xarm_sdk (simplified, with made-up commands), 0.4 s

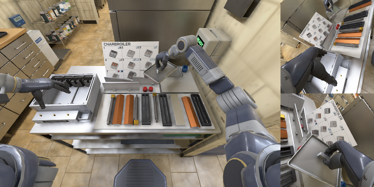R 664 -134 203, 8 -7 -99, 74 67 1, 7, tips 15 37 124, 23 58 125, 6 59 125, -10 42 56, -22 42 51. L 400 400 236, 0 -1 -100, -76 64 -1, 96, tips 15 12 123, 21 -106 124, 4 -106 125, -13 -107 122, -28 -104 102. Base. Head 0 52. Camera 110 1 648, 61 0 -79, 0 -100 0
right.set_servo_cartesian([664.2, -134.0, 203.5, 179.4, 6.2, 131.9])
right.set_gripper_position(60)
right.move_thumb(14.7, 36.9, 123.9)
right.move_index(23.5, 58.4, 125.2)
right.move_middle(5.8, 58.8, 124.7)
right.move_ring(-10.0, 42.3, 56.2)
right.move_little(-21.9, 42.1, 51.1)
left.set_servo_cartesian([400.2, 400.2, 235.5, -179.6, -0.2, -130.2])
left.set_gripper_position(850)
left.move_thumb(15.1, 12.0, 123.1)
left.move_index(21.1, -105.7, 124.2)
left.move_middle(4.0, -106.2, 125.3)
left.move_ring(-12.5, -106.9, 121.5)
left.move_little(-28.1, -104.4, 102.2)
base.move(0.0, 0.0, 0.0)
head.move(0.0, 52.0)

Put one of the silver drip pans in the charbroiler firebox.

right.set_servo_cartesian([663.9, -133.6, 204.5, 179.4, 6.2, 131.8])
right.set_gripper_position(0)
right.move_thumb(17.1, 56.4, 116.4)
right.move_index(21.6, 47.5, 121.2)
right.move_middle(5.5, 50.3, 120.9)
right.move_ring(-10.4, 41.7, 56.8)
right.move_little(-21.3, 41.3, 50.7)
left.set_servo_cartesian([399.8, 400.4, 235.6, -179.6, -0.2, -130.2])
base.move(-3.1, -6.4, 6.0)
